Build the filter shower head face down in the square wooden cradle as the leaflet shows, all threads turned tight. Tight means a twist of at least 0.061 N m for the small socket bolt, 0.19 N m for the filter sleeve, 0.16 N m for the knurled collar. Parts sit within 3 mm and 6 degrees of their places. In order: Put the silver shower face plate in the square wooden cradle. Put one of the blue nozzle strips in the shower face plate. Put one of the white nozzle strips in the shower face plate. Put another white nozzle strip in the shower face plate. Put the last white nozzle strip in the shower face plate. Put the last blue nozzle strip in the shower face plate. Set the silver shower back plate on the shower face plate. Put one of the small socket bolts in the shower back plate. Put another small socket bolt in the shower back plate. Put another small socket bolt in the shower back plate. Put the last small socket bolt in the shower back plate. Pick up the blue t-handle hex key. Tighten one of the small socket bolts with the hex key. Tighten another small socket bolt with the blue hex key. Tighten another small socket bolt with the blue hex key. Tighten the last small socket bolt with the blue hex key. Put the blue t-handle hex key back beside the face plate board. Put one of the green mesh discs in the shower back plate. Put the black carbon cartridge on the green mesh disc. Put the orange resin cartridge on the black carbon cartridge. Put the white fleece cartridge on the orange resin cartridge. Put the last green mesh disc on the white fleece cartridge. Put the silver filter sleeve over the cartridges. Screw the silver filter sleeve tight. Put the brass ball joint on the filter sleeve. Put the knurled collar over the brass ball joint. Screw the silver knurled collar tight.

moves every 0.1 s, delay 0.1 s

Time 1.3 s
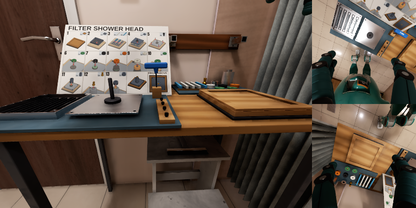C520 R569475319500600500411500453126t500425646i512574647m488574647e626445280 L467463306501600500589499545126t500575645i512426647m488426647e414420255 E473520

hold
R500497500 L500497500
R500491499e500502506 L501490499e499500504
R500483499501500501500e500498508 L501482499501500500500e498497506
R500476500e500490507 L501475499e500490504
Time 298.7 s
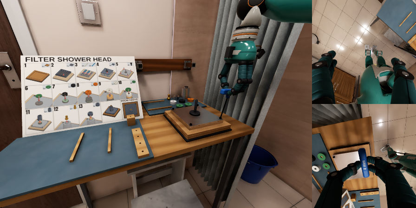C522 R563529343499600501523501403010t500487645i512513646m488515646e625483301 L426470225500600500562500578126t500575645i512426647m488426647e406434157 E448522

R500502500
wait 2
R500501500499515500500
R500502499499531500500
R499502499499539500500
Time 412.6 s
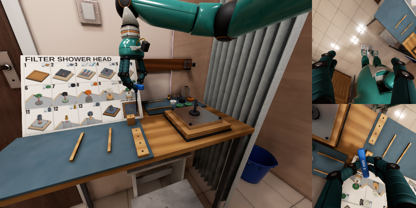C522 R482527350505600493432498427010t500486645i512512646m488515646e551480343 L426470225505600506558492581126t500575645i512426647m488426647e406435153 E448522

R489503496501456500500
R490503496501456500500
R491503496501457500500
R492504496501462500500
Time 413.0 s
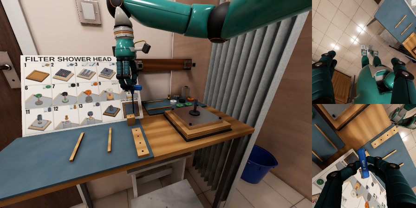C522 R478528349509600497484498401010t500486645i512512646m488515646e545481343 L426469225505600506558492581126t500575645i512426647m488426647e406435153 E448522

R495504497500477501500
R498504499
R500503500500499500500
hold
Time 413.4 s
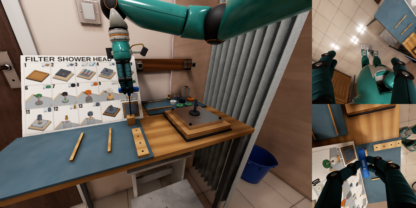C522 R475530348509600500520498402010t500486645i512512646m488515646e543482343 L426469225505600506558492581126t500575645i512426647m488426647e406435153 E448522

hold
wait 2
R499500500
hold
hold
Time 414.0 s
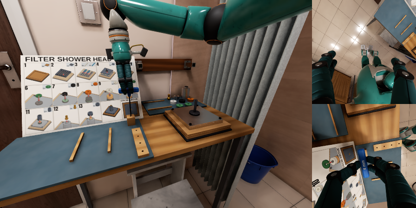C522 R475530348509600500520498402010t500486645i512512646m488515646e543482343 L426469225505600506558492581126t500575645i512426647m488426647e406435153 E448522

hold
hold
R499500500
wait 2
R500501500
R500502500
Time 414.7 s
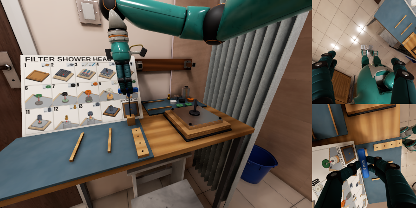C522 R475530348509600500520498402010t500486645i512512646m488515646e543482343 L426469225505600506558492581126t500575645i512426647m488426647e406435153 E448522

R500503500
R500503500
hold
hold
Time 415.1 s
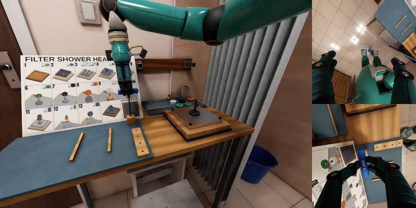C522 R475531348509600500520498402010t500486645i512512646m488515646e543483343 L426469225505600506558492581126t500575645i512426647m488426647e406435153 E448522

hold
R500505500
R500509500
R500512500t500521490i500490496m500480491
R500511500
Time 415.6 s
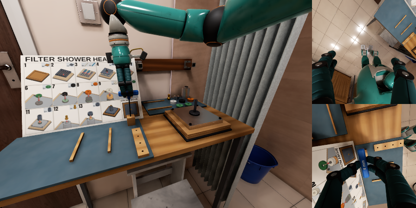C522 R475533348509600500520498402010t500486645i512512646m488515646e543484343 L426469225505600506558492581126t500575645i512426647m488426647e406435153 E448522

R500510500
R500509500
R500508500
R500505500
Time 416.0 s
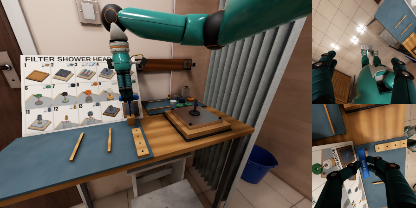C522 R475538348509600500520498402010t500486645i512512646m488515646e543486342 L426469225505600506558492581126t500575645i512426647m488426647e406435153 E448522

R500502500
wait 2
Rt500511496i500495498m500489496
Rt500500501i500499500m500499500
Rt500499500i500501500m500501500
Rt500498500i500503500m500503500
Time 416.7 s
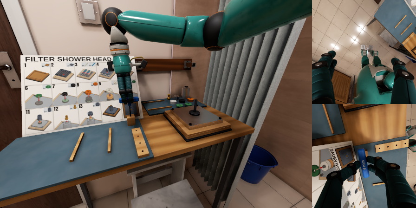C522 R475539348509600500520498402013t500484646i512513646m488516646e543487342 L426469225505600506558492581126t500575645i512426647m488426647e406435153 E448522

Rt500497499i500504500m500504500
Rt500494499i500508500m500506500
hold
Rt500496500m500502500
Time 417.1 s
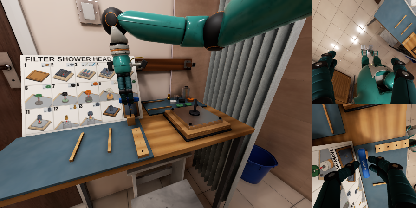C522 R475539348509600500520498402023t500480645i512519646m488521646e543487342 L426469225505600506558492581126t500575645i512426647m488426647e406435153 E448522

hold
hold
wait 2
R500491500
R502481501t500495500i500505500m500504500
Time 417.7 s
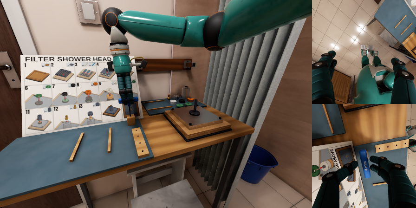C522 R475539348509600500520498402027t500477645i512522646m488522646e543487342 L426469225505600506558492581126t500575645i512426647m488426647e406435153 E448522

R510478507500504501500t500493500i500507500m500507500
R520482514500509501500
R531493522500511501500e531487502
R538504527500511501500
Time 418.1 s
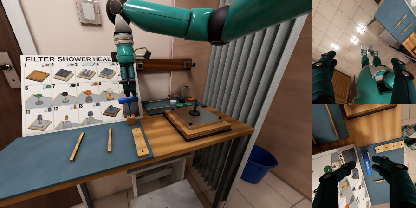C522 R479531351508600500514499401039t500471645i512527647m488527646e548482343 L426469225505600506558492581126t500575645i512426647m488426647e406435153 E448522

R541512530500512502500
R541513530500512502500
R541515529500512502500
R540515530501512502500
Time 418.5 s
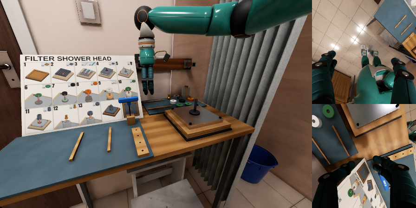C522 R496534363506600499497499400041t500470645i512529647m488529646e564478342 L426469225504600506558492581126t500575645i512426647m488426647e406435153 E448522

R540515530501513501500
R541515529500513501500
R540516529500512502500
R539517529501511502500
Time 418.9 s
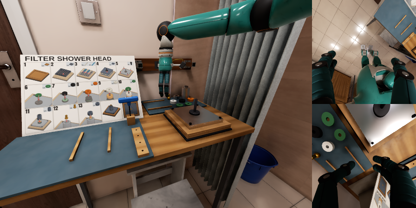C522 R514540376503600499478500402041t500470645i512529647m488529646e576475339 L426469225505600506558492581126t500575645i512426647m488426647e406435153 E448522

R537519527501511501500
R533521524501511501500
R523521517501508501500
R513519509500505501500e500503500
